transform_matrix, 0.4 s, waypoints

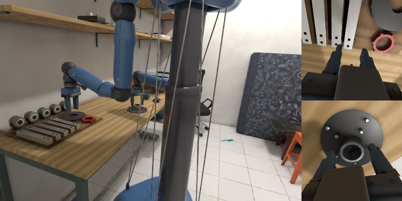R 456 -79 50, 0 0 -100, 0 -100 0, 76. L 318 417 129, 0 0 -100, 55 -83 0, 42. Base. Camera -716 576 483, 80 -53 -29, -54 -84 5
right matrix: 1.000 0.000 -0.001 0.456 0.000 -1.000 -0.001 -0.079 -0.001 0.001 -1.000 0.050; gripper: 0.076
left matrix: 0.833 0.554 -0.004 0.318 0.554 -0.833 0.001 0.417 -0.002 -0.003 -1.000 0.129; gripper: 0.042
base: 0.000 0.000 0.000

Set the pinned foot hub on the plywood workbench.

right matrix: 1.000 0.000 0.000 0.456 0.000 -1.000 0.000 -0.079 0.000 0.000 -1.000 0.041; gripper: 0.036
